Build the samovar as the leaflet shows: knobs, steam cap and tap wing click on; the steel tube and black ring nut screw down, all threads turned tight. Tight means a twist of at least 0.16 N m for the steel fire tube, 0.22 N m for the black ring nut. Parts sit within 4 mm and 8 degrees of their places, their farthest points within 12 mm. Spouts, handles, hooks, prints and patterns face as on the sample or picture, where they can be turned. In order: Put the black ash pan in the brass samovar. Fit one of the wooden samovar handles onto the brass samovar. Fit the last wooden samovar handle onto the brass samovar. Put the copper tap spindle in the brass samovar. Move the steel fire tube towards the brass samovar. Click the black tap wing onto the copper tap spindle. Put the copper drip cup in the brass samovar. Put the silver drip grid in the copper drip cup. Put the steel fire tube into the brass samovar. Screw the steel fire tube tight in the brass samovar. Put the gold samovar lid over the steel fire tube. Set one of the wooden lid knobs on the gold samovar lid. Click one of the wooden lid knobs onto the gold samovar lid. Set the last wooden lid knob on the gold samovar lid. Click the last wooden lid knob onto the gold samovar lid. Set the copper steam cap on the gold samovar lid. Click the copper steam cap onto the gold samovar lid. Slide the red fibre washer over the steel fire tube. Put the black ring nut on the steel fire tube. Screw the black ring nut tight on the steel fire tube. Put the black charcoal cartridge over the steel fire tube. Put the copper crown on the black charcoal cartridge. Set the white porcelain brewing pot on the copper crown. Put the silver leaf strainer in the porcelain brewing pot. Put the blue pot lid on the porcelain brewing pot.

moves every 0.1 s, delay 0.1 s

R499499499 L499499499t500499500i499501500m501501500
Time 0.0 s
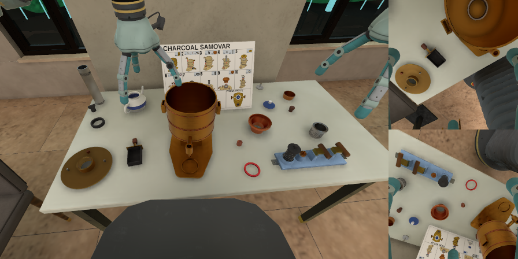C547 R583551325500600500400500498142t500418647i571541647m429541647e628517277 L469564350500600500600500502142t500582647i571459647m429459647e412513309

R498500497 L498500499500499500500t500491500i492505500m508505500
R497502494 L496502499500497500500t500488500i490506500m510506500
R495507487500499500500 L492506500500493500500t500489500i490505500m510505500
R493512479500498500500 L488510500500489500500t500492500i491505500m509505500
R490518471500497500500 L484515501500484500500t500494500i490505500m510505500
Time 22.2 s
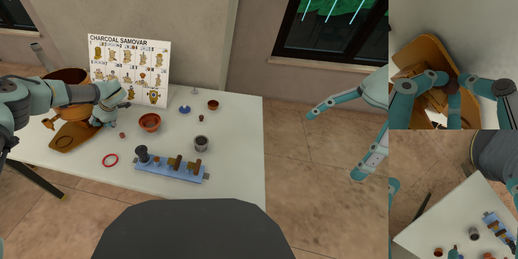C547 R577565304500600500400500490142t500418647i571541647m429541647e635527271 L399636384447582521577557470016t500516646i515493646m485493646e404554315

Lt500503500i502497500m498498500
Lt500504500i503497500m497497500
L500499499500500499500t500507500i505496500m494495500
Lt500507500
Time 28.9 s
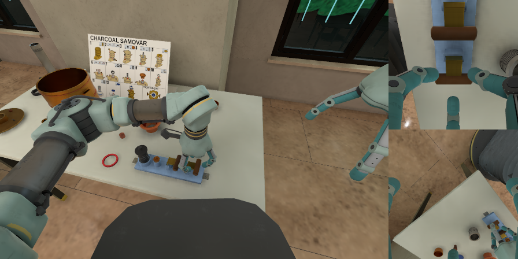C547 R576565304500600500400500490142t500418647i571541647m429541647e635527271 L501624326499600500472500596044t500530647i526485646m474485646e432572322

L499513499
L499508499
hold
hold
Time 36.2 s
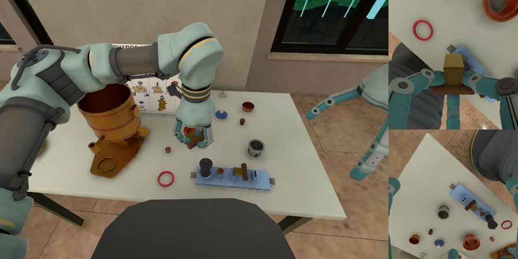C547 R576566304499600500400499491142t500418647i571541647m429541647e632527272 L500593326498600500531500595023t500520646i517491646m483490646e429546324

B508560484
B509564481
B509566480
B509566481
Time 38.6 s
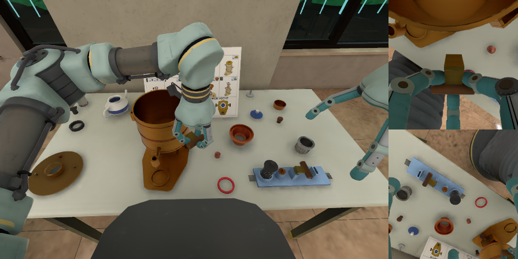C547 R576565304500600500400500490142t500418647i571541647m429541647e634527271 L500593326499600500532500595023t500521646i518491646m484491646e432546323

L483492493500513500500
L477491490500518500500
L473490489500521501500
L472490489500522501500
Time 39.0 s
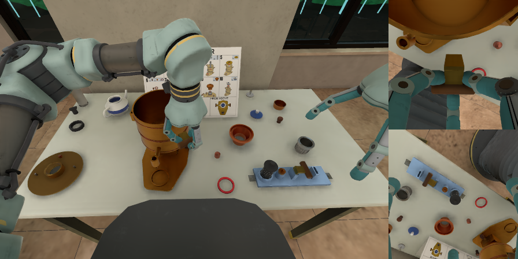C547 R576565304500600500400500490142t500418647i571541647m429541647e634527271 L494591324499600500549500587023t500521646i518491646m484491646e427543322

L472490489500522501500i484512490m513510492
L471491489500522501500
L470491490500522501500
L470492491499522501500
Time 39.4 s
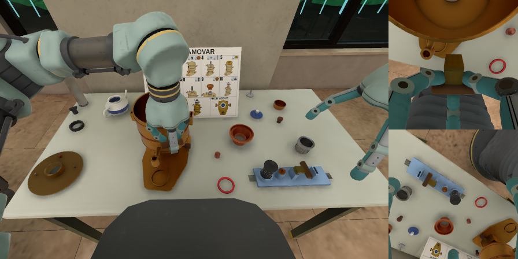C547 R577565304500600500400500490142t500418647i571541647m429541647e635527271 L484588320498600501571501570023t500520646i518491646m484491646e417539319

L470493491499522501500
L470493492499522501500
L469493493500522501500
L469494495500522500500
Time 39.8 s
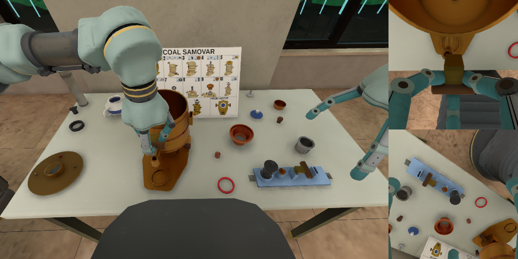C547 R577565304500600500400500490142t500418647i571541647m429541647e635527271 L475586318497600501586502551023t500520646i518491646m484491646e407535314

L469495497499522500500
L469496499499522501500
L469496501499522501500
L470496504500522501500
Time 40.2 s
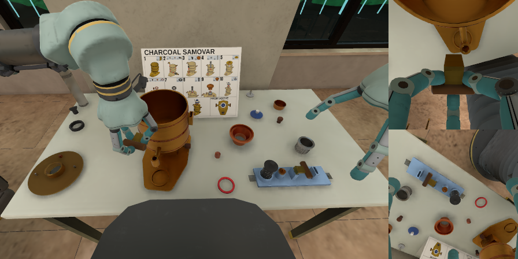C547 R577565304500600500400500490142t500418647i571541647m429541647e635527271 L464584317497600501597503525023t500520646i518491646m484491646e396532307

L471496507499522500500
L472496512499522501500
L474496515499523501500
L477495519500523501500
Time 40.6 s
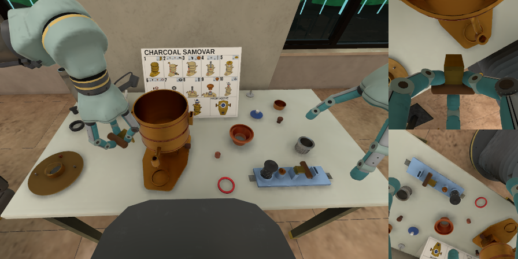C547 R577565304500600500400500490142t500418647i571541647m429541647e635527271 L452583320496600501600504494023t500520646i518491646m484491646e388530300

L481495521500522500500
L484494524500522500500
L487493526499522500500
L489492527499523501500
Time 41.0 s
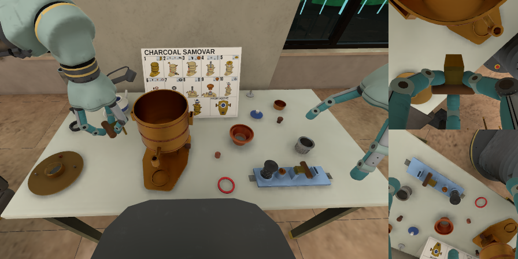C547 R577565304500600500400500490142t500418647i571541647m429541647e635527271 L445582328496600501594504466023t500520646i518491646m484491646e384528296

L492491527499523501500
L494490527500523500500
L496489528500522500500
L496489527500522500500
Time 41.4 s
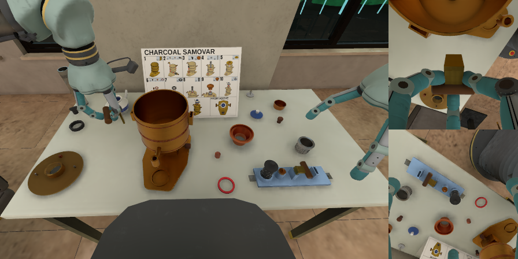C547 R577565304500600500400500490142t500418647i571541647m429541647e635527271 L442579339496600501581503441023t500520646i518491646m484491646e387525297

L498489527499521500500
L498489525499520500500
L500490523499519500500
L500492520500518500500
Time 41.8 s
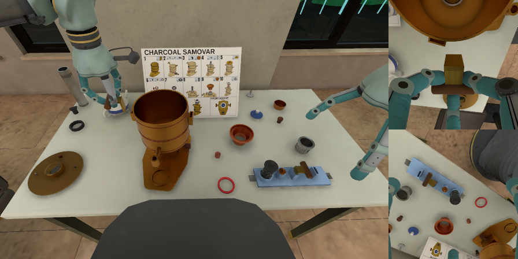C547 R577565304500600500400500490142t500418647i571541647m429541647e635527271 L441575349497600500563502422023t500520646i518491646m484491646e392521300

L500494519500516500500
L500499516500514500500t501484492m512511492
L500504513500511500500
L500509508501508500500
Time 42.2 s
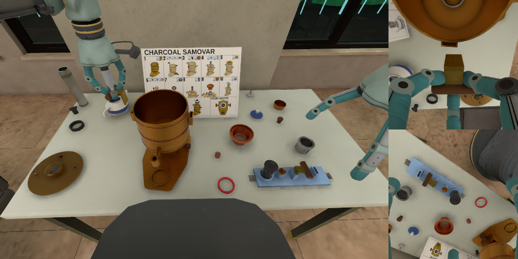C547 R577565304500600500400500490142t500418647i571541647m429541647e635527271 L441574355497600500548502412023t500520646i518491646m483491646e396519303

L500510504
L499509500500502500500
L499506499
hold
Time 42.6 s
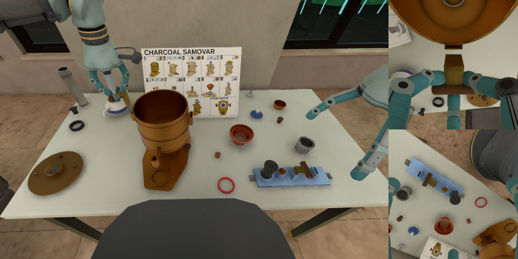C547 R577565304500600500400500490142t500418647i571541647m429541647e635527271 L442578358497600501541502409024t500521646i517491646m483491646e397521304

hold
hold
L501501499
L503503499
L505507499500500501500t501483492m513510493
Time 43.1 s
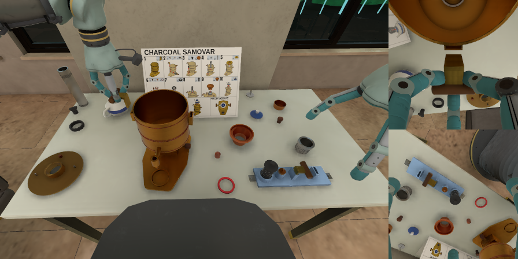C547 R577565304500600500400500490142t500418647i571541647m429541647e635527271 L442579358497600500541502409024t500521646i517491646m483491646e397522304

L506509498500500502500
L505511498
L504510499
L502507499
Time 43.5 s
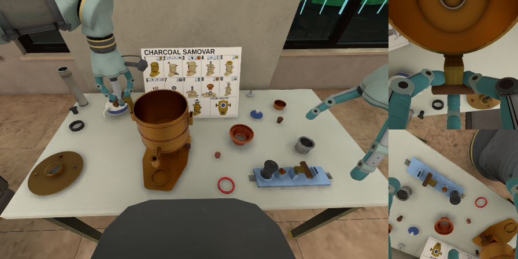C547 R577565304500600500400500490142t500418647i571541647m429541647e635527271 L444583358495600500541502409024t500521646i517491646m483491646e398523306

L501504499
L499502498
hold
hold
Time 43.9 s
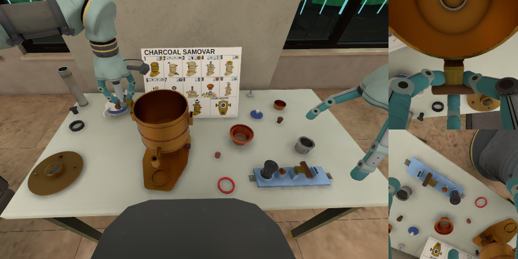C547 R577565304500600500400500490142t500418647i571541647m429541647e635527271 L444585358495600500541502409024t500521646i517491646m483491646e399525306

hold
L500503499
L500507499
L500512499
L499514499
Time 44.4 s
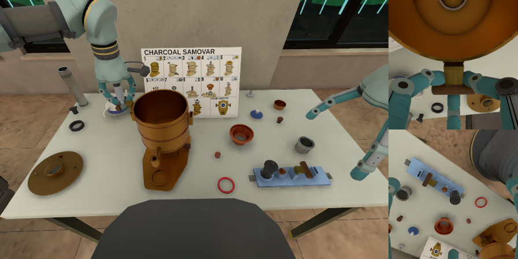C547 R577565304500600500400500490142t500418647i571541647m429541647e635527271 L444587358495600500541502409024t500521646i517491646m483491646e398526307

L499512499
L499507499
L500502499
hold
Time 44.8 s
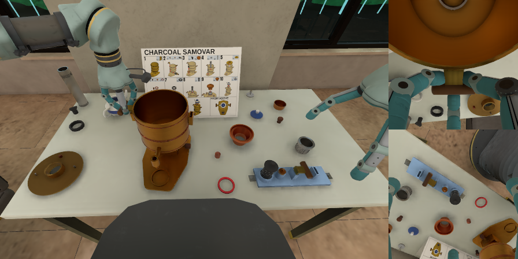C547 R577565304500600500400500490142t500418647i571541647m429541647e635527271 L444591358495600500541502409024t500521646i517491646m483491646e398528307

hold
Lt501481490i483515488m516511491
Lt501479489i481516486m518512489
R500500499t500504500i497498500m503498500 Lt501477487i478518484m521513487
R501503501t500512500i490494500m510494500 Lt501477488
R503508503i490494500m510494500 L500498499t501483492i483513489m516510491
R507518508500501500500t500510499i491495499m509495499 L500496499t500494498i494505497m505504498
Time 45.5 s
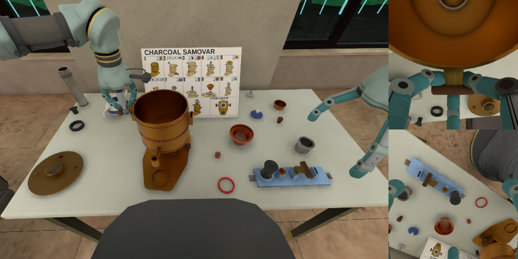C547 R577565304500600500400500490137t500423647i566538647m434538647e635527271 L444591358495600500541502409023t500520646i517491645m483491646e398529307

R510528512t500506500i491495500m509495500 L500493499t500501500i501500500m499500500
R514539516500502500500t500505500i490495500m510495500 L499488499t500502500i502499500m498499500
R516546520500502500500t500505500i490494500m510494500 L499482498t500503500i502499500m497499500
R517550522t500506500i490494500m510494500 L498479496t500504500i503498500m497498500e501493498
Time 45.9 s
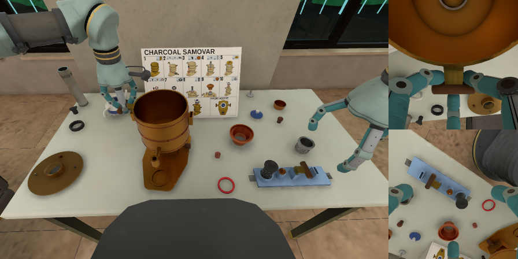C547 R581577309500600500400500492108t500435647i552530647m448530647e637533270 L444589358495600500541502409028t500523646i519489646m481490646e398527307

R517551522501502500500t500508500i490494500m510494500 L498477494500498500500t500506500i505497500m495497500
R517551521501502500500t500508500i490494500m510494500 L496479490500497500500t500504500m495497500
R516551520501502499500t500509500i490494500m510494500 L494481486500496500500
R514549516500502499500t500509500i490494500m510494500 L491484480500495499500t500501500
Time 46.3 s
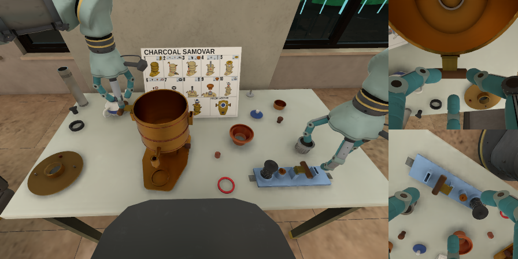C547 R587596318500600500400500495083t500444647i541523647m459523647e638542270 L443581355495600500543502410039t500528646i524487646m476487646e397524305

R510545513t500509500i489494500m511494500e499514506 L490485477500494499500i501499500
R507537508501501500500t500511500i490494500m510494500e499511504 L487487471500493499500
R503529505501501500500t500512500i495497500m505497500e499508504 L486487466500492499500m500499500
R501519502t500512500i496498500m504498500 L483488459500490499500
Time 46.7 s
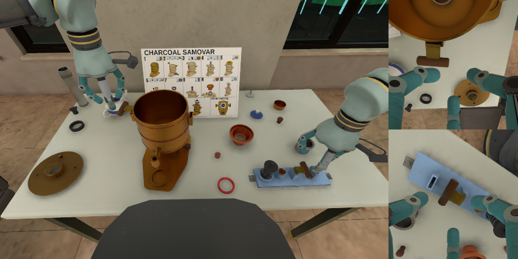C547 R591613323500600500400500496057t500457647i529516647m471516647e639548271 L440576347496600500550502413041t500529646i525486646m475486646e392521300

R500510500t500506500 L481487454500489499500
R499504499t500509497i485491494m515491494 L478487448500488499500
Rt500504500i499499500m501499500 L477487444500487498500
R499499499t500509498i491495497m509495497 L476486441500486498500
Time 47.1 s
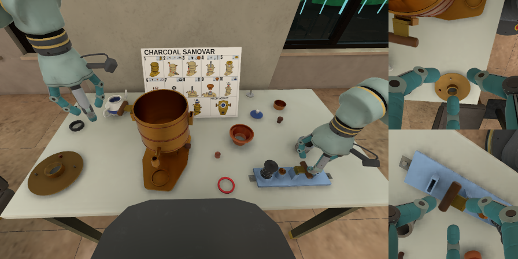C547 R592617323500600500400500497036t500468645i520512645m480512645e639549271 L433572330497600500561502421042t500529646i525486646m475485646e381521289

Rt500501501i507504502m493504502 L476487441500486498500
L478488445500487499500
L481490452500489499500
Rm497502501 L486493464499492499500
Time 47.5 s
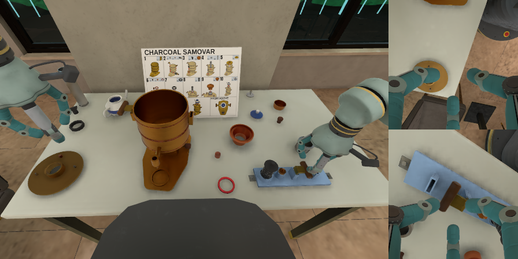C547 R592617323500600500400500497041t500471646i524514646m476514646e639549272 L425567310499600501574501433042t500529646i525486646m475485646e369523273

L491495476499495499500
L495497488
hold
hold
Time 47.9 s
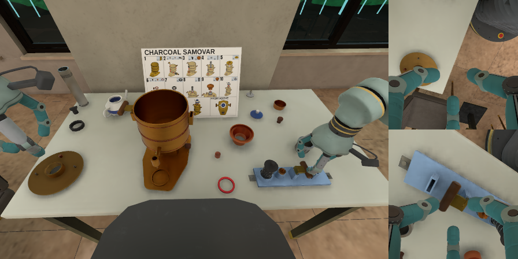C547 R592617324500600500400500497044t500471646i526515646m474515647e639549272 L422566302500600501578500437042t500529646i525486646m475485646e365526265

hold
hold
R500502499
R500507499
R501515499
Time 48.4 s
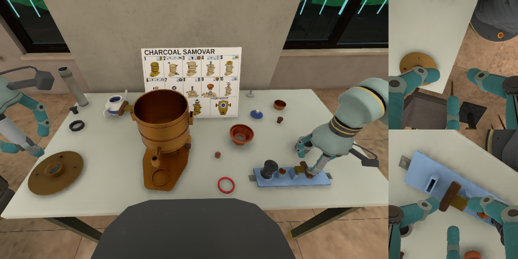C547 R592617324500600500400500497044t500471646i526515646m474515647e639549272 L422566302500600500578500437042t500529646i525486646m475485646e365526265

R501521499500499500500
R501522499
R500519499
R500513500
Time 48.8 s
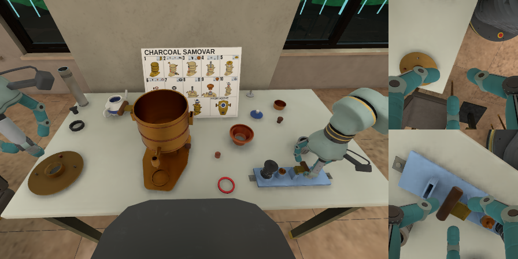C547 R592624323500600499400500496044t500471646i526515646m474515647e638552273 L422566302500600500578500437042t500529646i525486646m475485646e365526265

R500509499
hold
hold
hold
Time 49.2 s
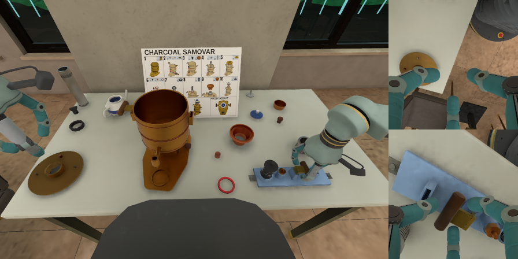C547 R592629324500600500400500496044t500471646i526515646m474515647e638554273 L422566302500600500578500437042t500529646i525486646m475485646e365526265

Rt500503500i497498500m504498500
Rt500504500
Rt500504500i496498500m504497500
Rt500504500i496498500m504497500
Rt500504500m504497500
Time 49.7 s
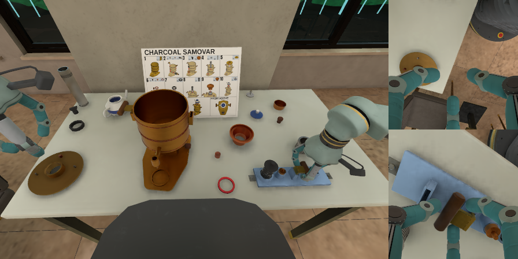C547 R592629323500600500400500496036t500474646i523513646m477513647e638554273 L422566302500600500578500437042t500529646i525486646m475485646e365526265

Rt500504500i496498500m504498500
Rt500504500i496498500m505498500
Rt500499500m501500500
Ri496498500
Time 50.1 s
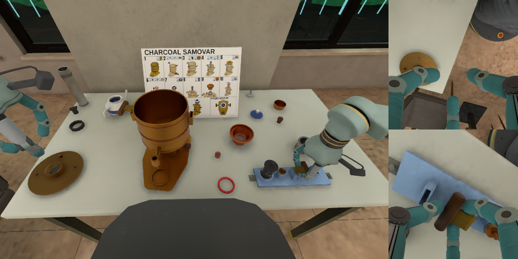C547 R592629324500600500400500496028t500478647i519511646m481511647e638554273 L422566302500600500578500437042t500529646i525486646m475485646e365526265

Rt500508497i491495496m511494495
Rt500516493i482490490m520489489
Rt500516493i482490489m521489488
Rm520489489
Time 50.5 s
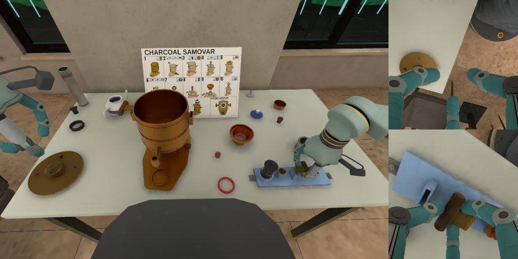C547 R592629323500600500400500496024t500479646i517510646m482510646e638554273 L422566302500600500578500437042t500529646i525486646m475485646e365526265

hold
hold
Rt500514494m519490489
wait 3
R499496499
R499493499
R499488499
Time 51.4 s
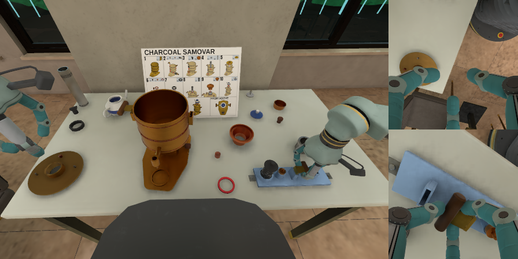C547 R592629323500600500400500496023t500480646i517510646m482509646e638554273 L422566302500600500578500437042t500529646i525486646m475485646e365526265

R500483499
R500480500m520491489
R500479499
R499484499
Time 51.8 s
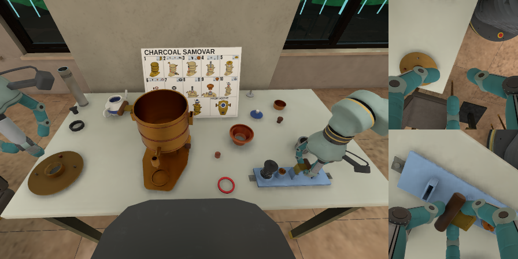C547 R592624323500600500400500496023t500480646i517510646m482510646e638552272 L422566302500600500578500437042t500529646i525486646m475485646e365526265

R499488499
hold
hold
hold
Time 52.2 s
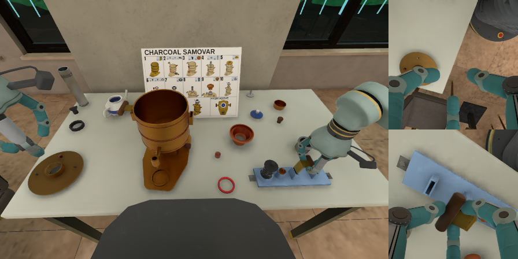C547 R592619323500600500400500496023t500480646i517510646m483510646e639551272 L422566302500600500578500437042t500529646i525486646m475485646e365526265

Ri482492490
R500498499
R499496500
R497491500
R490484501
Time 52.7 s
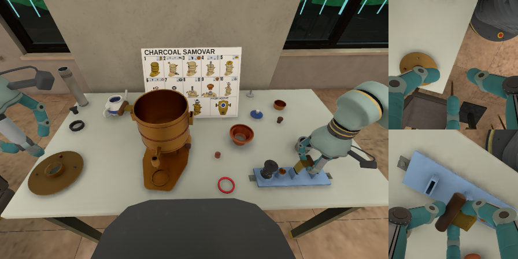C547 R592619323500600500400500496023t500481646i517510646m483510646e639550272 L422566302500600500578500437042t500529646i525486646m475485646e365526265

R482476503
R471469505e489483522
R462464507
R454463509
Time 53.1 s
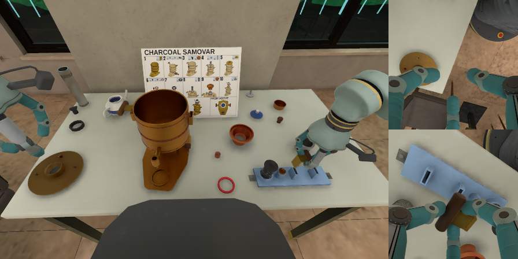C547 R586612325500600500400500496023t500481646i517510646m483510646e636547276 L422566302500600500578500437042t500529646i525486646m475485646e365526265

R450465511t500515493i479490488m522489487
R448468513500502500500t500517491i476489486m525488485
R448472515500504500500t500519490i474488484m527486483
R447474516500506500500
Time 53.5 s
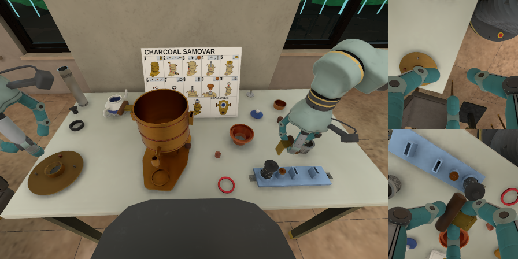C547 R571600328501600500400501496023t500481645i517510646m483510646e627540290 L422566302500600500578500437042t500529646i525486646m475485646e365526265

R446475517501508499500
R446476517501508499500
R446477518501507499500
R446478519500505499500
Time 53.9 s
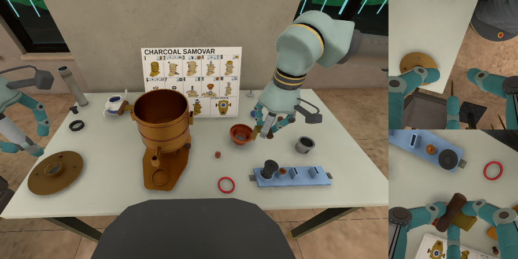C547 R549590335502600500400502505023t500481645i517511646m483510646e612534305 L422566302500600500578500437042t500529646i525486646m475485646e365526265

R447478520
R448478519
R451478518
R456478517t500515493i477489487m525488486
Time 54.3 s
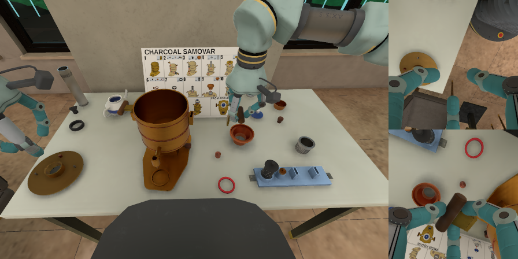C547 R530583342503600500401503510023t500481645i517511646m483510646e593528315 L422566301500600500578500437042t500529646i525486646m475485646e365526265

R462480515t500512495i481492490m520491489
R468484512
R474489509m521491489
R480496507t500513494i480491489m522490488
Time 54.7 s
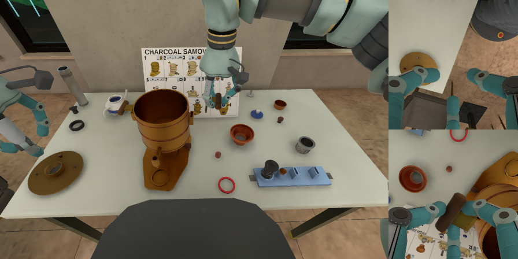C547 R515576348503600500401503510023t500481646i517511646m483511646e577523319 L422566301500600500578500437042t500529646i525486646m475485646e365526265

R486502505t500515492i477490487m524489486
R491507503t501512494i481492490m521491489
R496508501
R499506500
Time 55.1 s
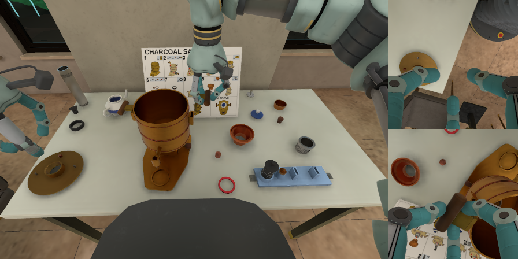C547 R508576351503600500401503510023t500481645i517511646m483511646e570523321 L422566301500600500578500437042t500529646i525486646m475485646e365525265

R501502499
hold
hold
hold
hold
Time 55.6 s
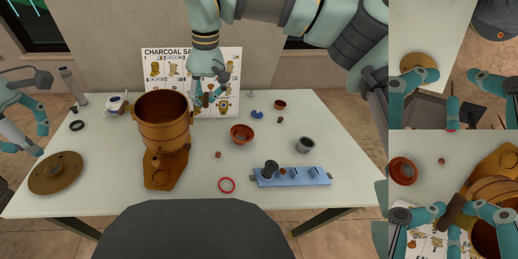C547 R508578351503600500401503510023t500481645i517511646m483511646e570524321 L422566301500600500578500437042t500529646i525486646m475485646e365525265

R502499499500501500500
R503499499
hold
hold
hold
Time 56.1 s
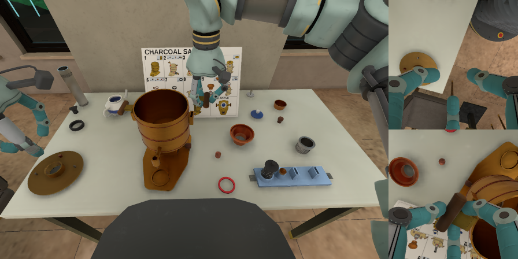C547 R508578351503600500401503511023t500481645i517511646m483511646e570524321 L422566301500600500578500437042t500529646i525486646m475485646e365525265

R500500498
R498503499
R495507499500500499500
R493510499t501512495i480493490
R493512499500501498500
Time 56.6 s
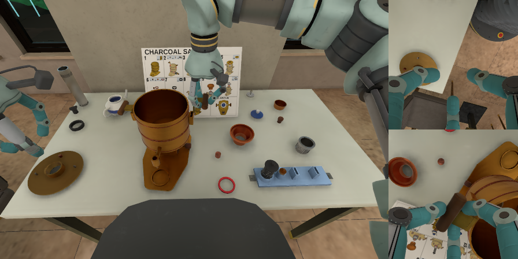C547 R507580351504600500401504511023t500481645i517511646m483511646e569525322 L422566301500600500578500437042t500529646i525486646m475485646e365525265

R495512499
R498509500
R501506499
hold
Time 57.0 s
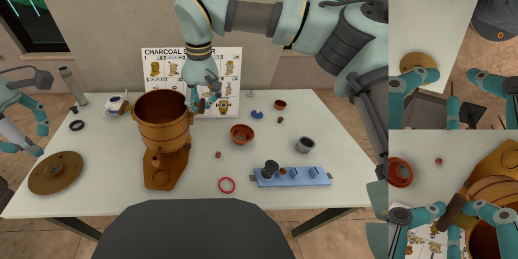C547 R505584351505600500401505512023t500481646i517511646m483511646e567528323 L422566301500600500578500437042t500529646i525486646m475485646e365525265

hold
R501499499
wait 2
R501502499
R501507499
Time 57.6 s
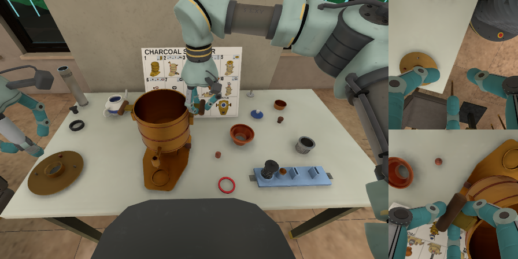C547 R505585351505600500401505512023t500481646i517511646m483511646e567528323 L422566301500600500578500437042t500529646i525486646m475485646e365525265

R501512499
R501514499
R501512499
R501507499
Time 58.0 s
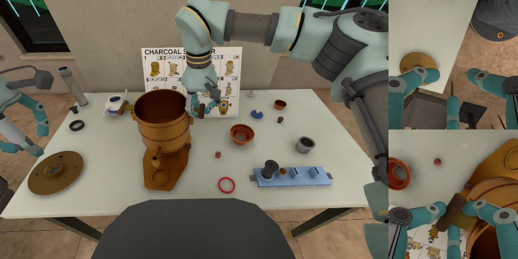C547 R505589351505600500401505512023t500481646i517511646m483511646e567531324 L422566301500600500578500437042t500529646i525486646m475485646e365525265

R501502499
hold
hold
Rt500506498i489496496m512495495
Rt500501500i499500500m501500500
